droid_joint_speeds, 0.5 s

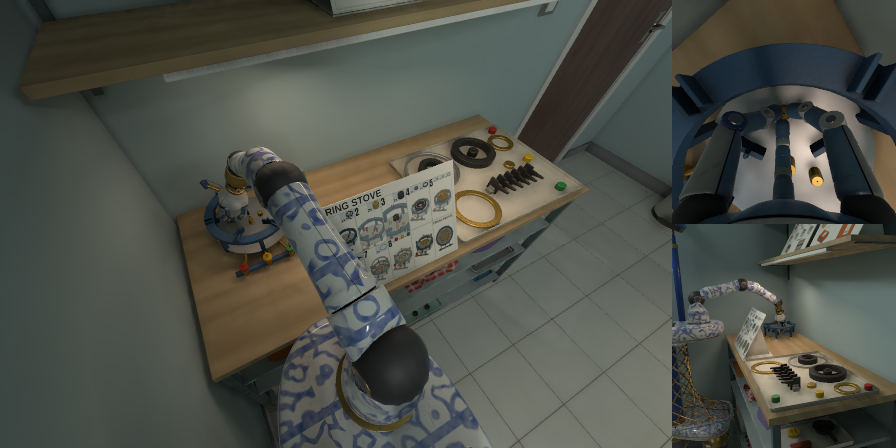R joints -6 69 1 54 26 46 54, 721 159 848, 19 36 -91, 45 -86 -24, 9, tips 0 -11 146, 11 5 147, -14 6 148. Torso joints 581. Base. Camera 7 117 1599, 55 -28 -79, -46 -89 0

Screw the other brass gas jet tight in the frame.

[-0.16, 0.02, -0.35, -0.01, 0.41, 0.08, 1.85, 0.95, 0.000, -0.002, 0.000, -0.002, 0.003, -0.001, 0.004, -0.002, -0.003, 0.000, 0.000, 0.000, 0.000]
